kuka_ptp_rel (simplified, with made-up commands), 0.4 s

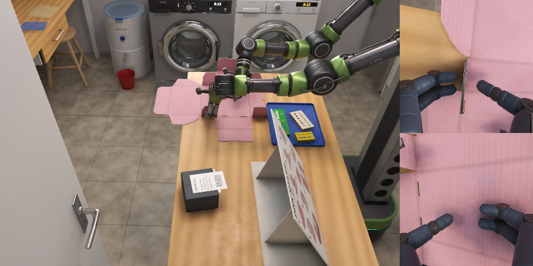R joints -12 33 68 56 -79 92, 692 33 12, 24 32 -92, 10 -95 -30, 38, tips 0 -29 129, 12 28 130, -12 25 128. L joints 2 54 37 48 -81 80, 800 150 34, 23 -12 -96, 1 -99 13, 30, tips 0 24 130, 12 -23 131, -12 -23 131. Torso joints 606. Base. Camera 794 1318 1025, 3 -72 -69, -100 -4 0

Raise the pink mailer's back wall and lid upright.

R: PTP_REL {A1 0.00, A2 0.04, A3 -0.08, A4 0.01, A5 0.01, A6 -0.02}
R: GRIP(45.2)
R: SET_middle({middle_x 0.0, middle_y 5.4, middle_z 2.5})
L: PTP_REL {A1 0.04, A2 0.68, A3 -1.36, A4 0.09, A5 0.41, A6 -0.53}
L: GRIP(30.2)
